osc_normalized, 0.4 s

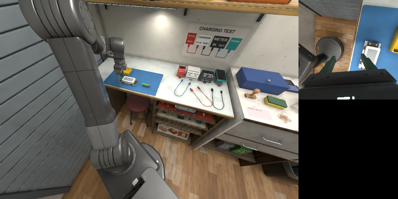R 441 -300 123, 2 20 -98, 67 -73 -13, 80. Base. Camera -115 -54 602, 44 -43 -79, -70 -72 0

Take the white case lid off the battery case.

[0.061, -0.410, -0.142, 0.057, -0.284, -0.288, -0.45, 0.000, 0.000, 0.000]
